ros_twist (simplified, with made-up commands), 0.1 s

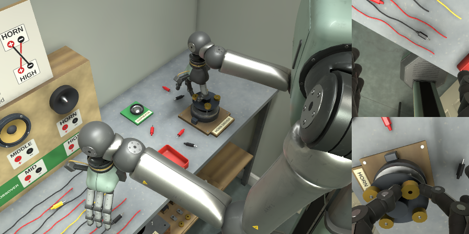R 386 -340 114, 0 0 -100, 80 -60 0, 19, tips 0 -19 145, 23 78 145, 0 17 146, -23 78 145. L 501 194 201, 0 0 -100, 0 -100 0, 126, tips 0 76 145, 23 -74 147, 0 -74 147, -23 -74 147. Base. Camera 226 616 1001, 17 -67 -72, -97 -25 1

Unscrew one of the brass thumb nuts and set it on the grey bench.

right_twist: {linear: {x: 0.006, y: -0.011, z: 0.090}, angular: {x: 0.00, y: 0.00, z: 0.07}}
right_gripper: {position: 0.004}
right_thumb: {thumb_x: 0.000, thumb_y: 0.000, thumb_z: 0.000}
right_index: {index_x: 0.000, index_y: 0.000, index_z: 0.000}
right_middle: {middle_x: 0.000, middle_y: 0.000, middle_z: 0.000}
right_ring: {ring_x: 0.000, ring_y: 0.000, ring_z: 0.000}
left_twist: {linear: {x: 0.000, y: 0.000, z: 0.000}, angular: {x: 0.00, y: 0.00, z: 0.00}}
left_gripper: {position: 0.126}
left_thumb: {thumb_x: 0.000, thumb_y: 0.000, thumb_z: 0.000}
left_index: {index_x: 0.000, index_y: 0.000, index_z: 0.000}
left_middle: {middle_x: 0.000, middle_y: 0.000, middle_z: 0.000}
left_ring: {ring_x: 0.000, ring_y: 0.000, ring_z: 0.000}
cmd_vel: {linear: {x: 0.000, y: 0.000}, angular: {z: 0.00}}
